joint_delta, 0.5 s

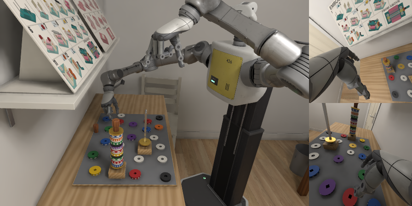R joints 44 57 -44 92 97 -62 -14, 637 -265 948, -28 19 -94, 64 77 -4, 41, tips 13 12 129, 16 90 131, 7 47 80, -11 44 71. L joints 90 72 -46 120 85 -98 68, 588 231 1390, 0 0 -100, -100 0 0, 74, tips 9 10 133, 16 -112 134, 7 -47 80, -11 -43 71. Torso joints 811. Base. Camera 882 816 1569, -38 -82 -44, -92 40 5

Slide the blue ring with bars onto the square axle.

R512469531285563420291501t500500500i500500500m500500499r500500500 L500500500500500500500501t500500500i501500501m500500501r500500500 B500500500
